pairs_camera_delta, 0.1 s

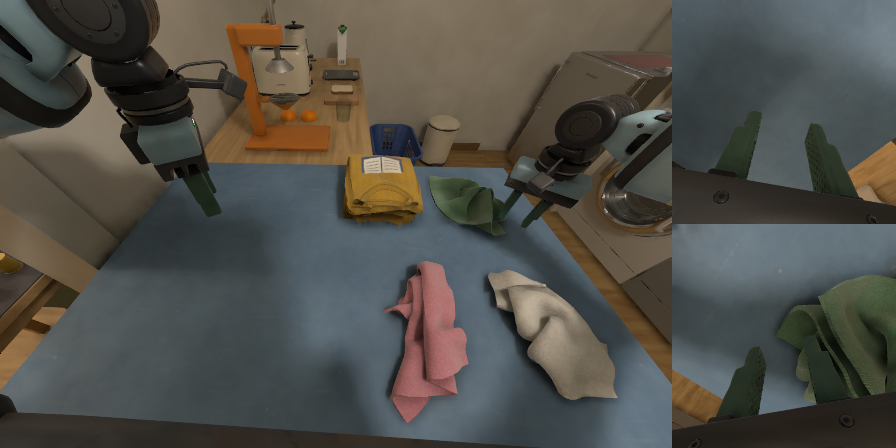R 394 -16 506, 0 67 74, -79 -46 41, 35. L -188 -40 341, 0 67 75, 46 66 -59, 40. Base. Head 3 48. Camera 1224, 0 -67 -74

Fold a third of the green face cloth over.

R: position x=+0 y=+15 z=+17 rotation rx=+0.1 ry=+0.1 rz=+0.1 | base forward=+0 left=+0 turn_left=+0.0
